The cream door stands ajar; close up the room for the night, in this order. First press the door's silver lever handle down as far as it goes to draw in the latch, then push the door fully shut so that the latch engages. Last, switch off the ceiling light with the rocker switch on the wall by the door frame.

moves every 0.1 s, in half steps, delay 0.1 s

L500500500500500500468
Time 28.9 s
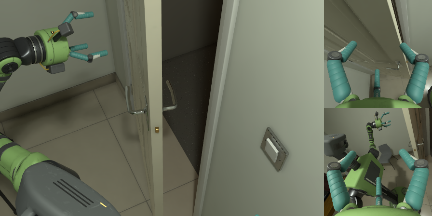C553 R530675313431507572572503569102e556735247 L457684442579529555556505417102e377726398

L500514503
L497536507497498502500
L495568513494496502500
L494592519490496503500
L492612523488494504500e485548447
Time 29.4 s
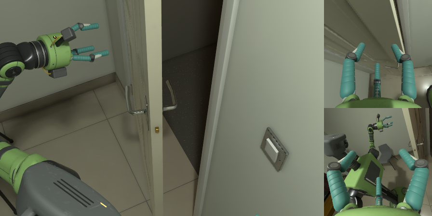C553 R530675313431507572572503569102e556735247 L457694444577531555557503418070e374731392

L493618525485494506500e488546452
L495620523485494506500e492540454
L496618525483492507500e493530459
L496618525483492507500e492522461
L496618525481492508500e496518471
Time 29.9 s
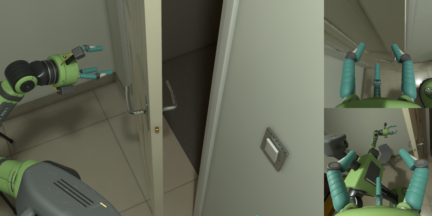C553 R530675313431507572572503569102e556735247 L456720450573541555561496421070e372739382

L497620527481492508500e500518480
L500618527481492508500e501516487
L501618529481490508500e501510494
L503616528483492507500e504510499
L506616530483492507500e506506508
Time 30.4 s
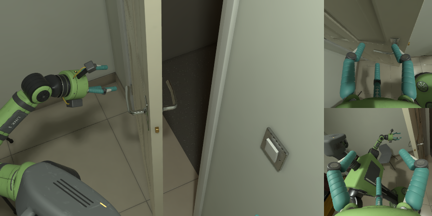C553 R530675313431507572572503569102e556735247 L456747456567553552567489426070e372743379

L510614532485492506500e500482520
L516606533487494506500e496460532
L518594532489494505500e503468539
L520570528492496503500e511486536
L519550523494496502500
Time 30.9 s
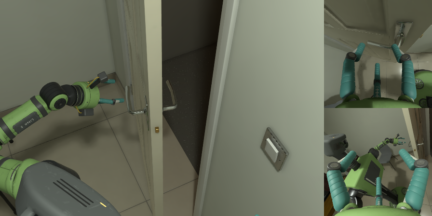C553 R530675313431507572572503569102e556735247 L459770463562561550570484431070e373739386

L516528516
hold
hold
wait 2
L502502503
L515512511
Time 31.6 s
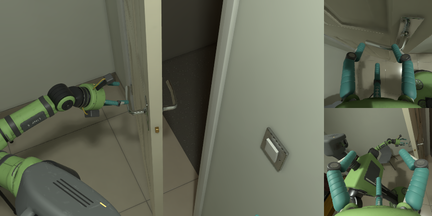C553 R530675313431507572572503569102e556735247 L461773465562561549571484432070e375739389

L528524522
L541534530
L543542536
L539536531
L528526522
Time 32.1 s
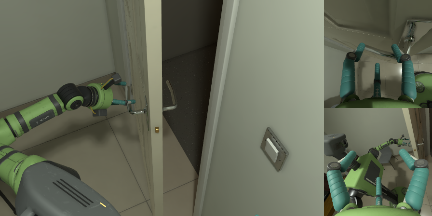C553 R530675313431507572572503569102e556735247 L468780471562561549571484432070e381740398

L514514510
Le506506505
hold
hold
hold
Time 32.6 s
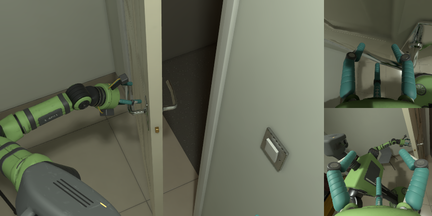C553 R530675313431507572572503569102e556735247 L471782473562561549571484432070e383741399

L501500502500500500460
L500500500500500500460
L500500500500500500460
L500500500500500500460
L500500500500500500472
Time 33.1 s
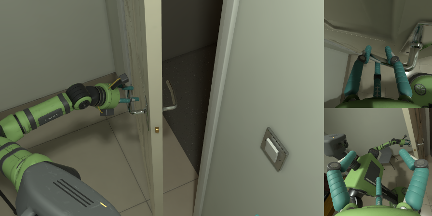C553 R530675313431507572572503569102e556735247 L471782473562561549571484432024e383741399

hold
L500502500497500500500
L500508500487500499500
L500516500476500497500
L500524497464500494500e512484524
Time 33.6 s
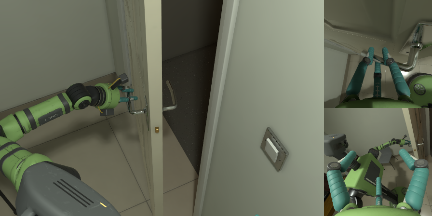C553 R530675313431507572572503569102e556735247 L471783473562563547571481432023e383739401

L501528494458500493500e517492524
L501530492455500492500
L503530490455500492500
L504528488455500492500
L505528487455500492500
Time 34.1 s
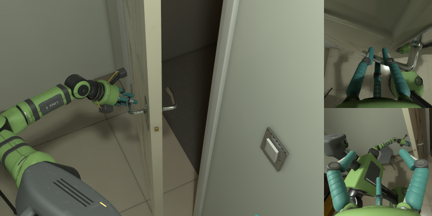C553 R530675313431507572572503569102e556735247 L471789471567570525569455443023e387738406

L506526484455500492500e529508524
L504526482455500492500
L504524482459500495500
L504520482465500496500
L504512488479500498500
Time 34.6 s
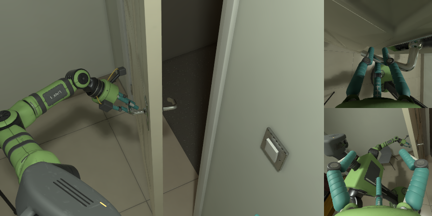C553 R530675313431507572572503569102e556735247 L472794469571570501565435461023e393740411

hold
L496512488488500504500
hold
hold
hold
Le503482510
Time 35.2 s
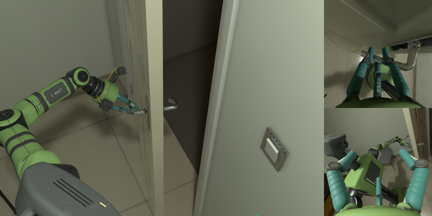C553 R530675313431507572572503569102e556735247 L472794469573568499563432463023e394740411

Le503466518
Le503452522
Le506450523
Le509450523
Le512450524
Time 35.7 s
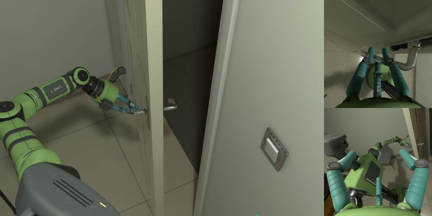C553 R529675313431507572572503569102e556735247 L472794469573568499563432463023e394732414

Le513454522
Le518460522
Le519462520
Le518464519
Le518468519
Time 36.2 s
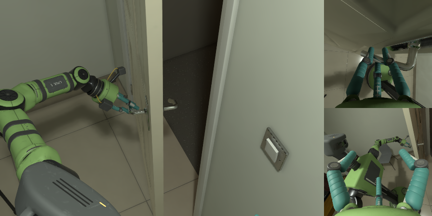C553 R529675313431507572572503569102e556735247 L472794469573568499563432463023e395723417

Le520470518
hold
Le519474516
hold
Re502500499 Le520478515
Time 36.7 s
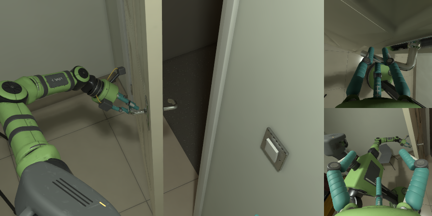C553 R529675313431507572572503569102e556735247 L472794469573568499563432463023e398718420

hold
Re500500497 Le521482512
hold
Re500498500 Le521484512
hold
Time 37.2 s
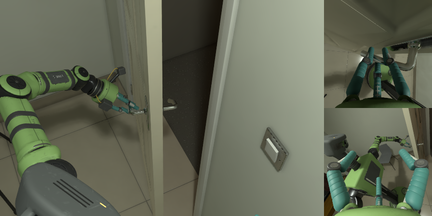C553 R529675313431507572572503569102e556735247 L472794469573568499563432463023e400714421

Re500498500 Le520486510
hold
Re500500500 Le517490510
hold
Re500500500 Le519490509
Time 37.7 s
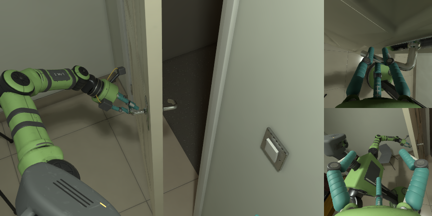C553 R530675313431507572572503569102e556735247 L472794469573568499563432463023e402711422

L507510490
L521510492491496504500
L545510495491492504500
L574510501490486503500
L595510506490482503500
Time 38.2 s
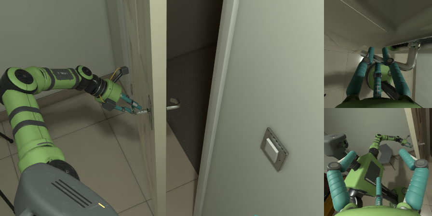C553 R529675313431507572572503569102e556735246 L478794469572569501565432465023e405712424

L607512509490480503500
L608512514490480503500
L605512516490482503500
L596512518488482501500
L586512517490484500500
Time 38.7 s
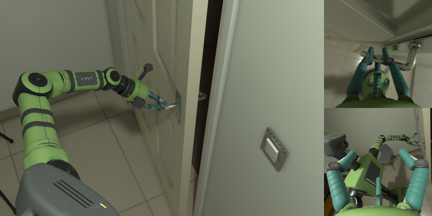C553 R529675312431507572572503569102e556735246 L501794475572569511569432475023e414721427

L574512514490486500500
L560512511490490503500
L546512506490492503500
L534512503490494503500
L523512498
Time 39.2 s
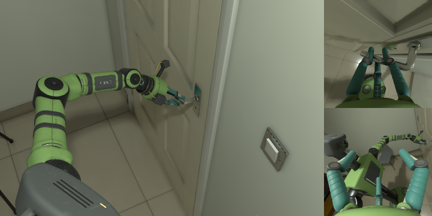C553 R530675313431507572572503569102e556735246 L513794479571569517571432480023e423727429

L514512495
hold
hold
hold
L509506499503498508500
L506500505515498514500
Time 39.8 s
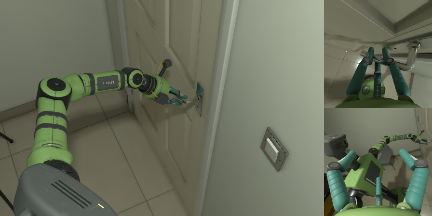C553 R529675312431507572572503569102e556735246 L514794479570569517571432481023e424727429

L505492511527496517500
L502484513534498517500
L500482514537498518500
L502480513537498518500
L502478513537500518500
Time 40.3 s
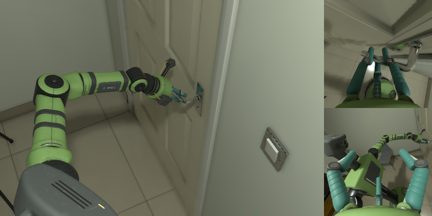C553 R529675312431507572572503569102e556735246 L513791481561572534579448468023e423723429

L504478512537500518500
L503476510538500519500
L504474509538500519500
L504474509538500519500
L505474507536500516500
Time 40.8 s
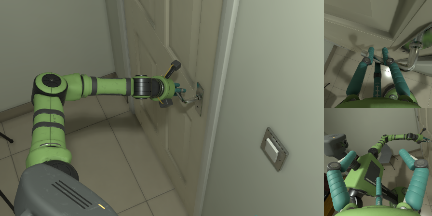C553 R529675312431507572572503569102e556735246 L512785483550567555585472456023e422723429

L497482502525502511500
L489490498513504505500
L488496496
hold
hold
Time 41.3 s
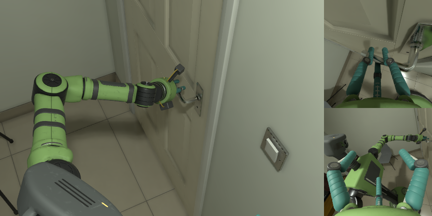C553 R530675313431507572572503569102e556735246 L512783483546562564587484452023e421723429

hold
L490498497500502500540
L487496495500502500540
L482488486500502500540
L481476477
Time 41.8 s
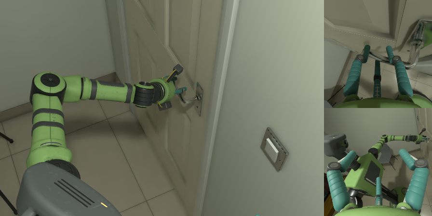C553 R529675313431507572572503569102e556735246 L509782482546562564586484452066e420722429

L475462461
L468450449499502498500
L470438430499504498500
L479432415498506497500
L496430405495506496500
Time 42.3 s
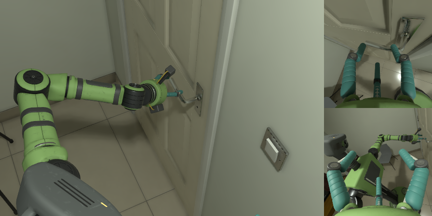C553 R530675313431507572572503569102e556735246 L503771470548561562585483450066e409715426

L512434400495508496500
L529438399495508496500
L535440397495510496500
L539442396492510496500
L540440398492510496500
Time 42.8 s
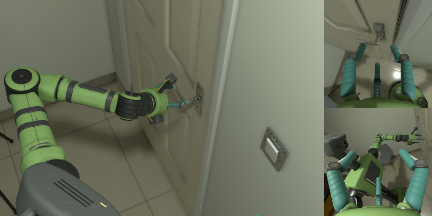C553 R530675313431507572572503569102e556735247 L508756447554562556581478446066e408713425

L545442397494510495500
L549444399494512495500
L551446400494512495500
L551446400494512495500e587516522
L551446400494510495500e600508520
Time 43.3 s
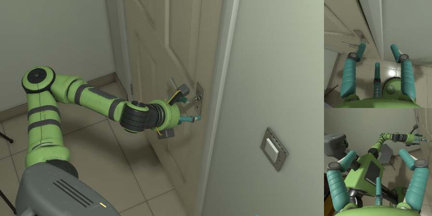C553 R530675313431507572572503569102e556735246 L519744424561563548575472440066e423717430

L552448401494510495500
L554448400492510496500
L557448401492512496500
L558448402494510495500
L559450404494510495500
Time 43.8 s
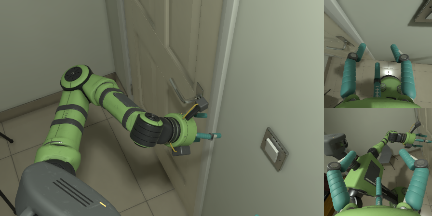C553 R530675313431507572572503569102e556735246 L531732402567563540569466436066e450717431

L559450404494510495500e624476468
L560452405495510496500e609460464
L557456415497508495500e590442461
L552462428498506497500e566434465
L542470448498504497500e545450473
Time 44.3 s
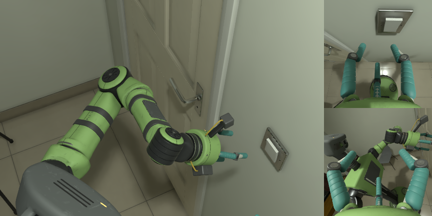C553 R530675313431507572572503569102e556735246 L544722382571562533564462433066e473708423

L533478467
L520490483
hold
hold
hold
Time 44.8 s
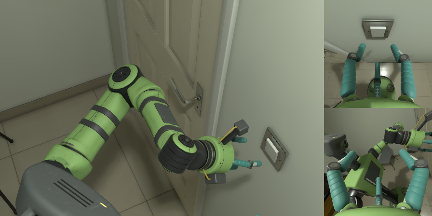C553 R530675313431507572572503569102e556735246 L548719377572562532563461433066e478704420

hold
L512504506500500500460
L528510512500500500460
L548516522500500500460
L560518526500500500460
L559514527500500500475
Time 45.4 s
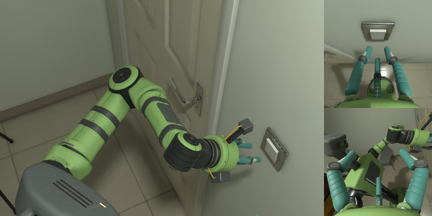C553 R530675313431507572572503569102e556735246 L554721380572562532563461433019e479706419

L548508522
L537502518
L529500514
L521500509
L513502505
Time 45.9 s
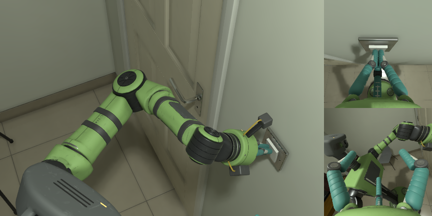C553 R530675313431507572572503569102e556735246 L563722384572562532563461433002e481708418

L505500504
L500500500
L479500491
L452498478
L430494467e486486508
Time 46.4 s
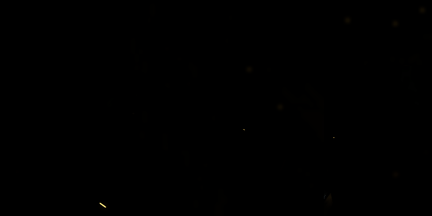C553 R530675313431507572572503569102e556735246 L562722384572562532563461433002e480708419

L423488464e487482506
L434486469e492480503
L451488476
L474494487
hold
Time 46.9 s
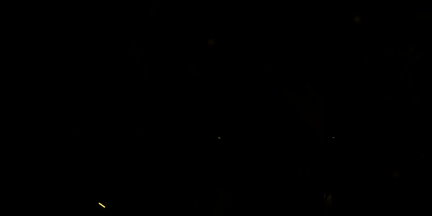C553 R529675313431507572572503569102e556735246 L548720377572561532563461433002e478704420

hold
L500498500
hold
hold
hold
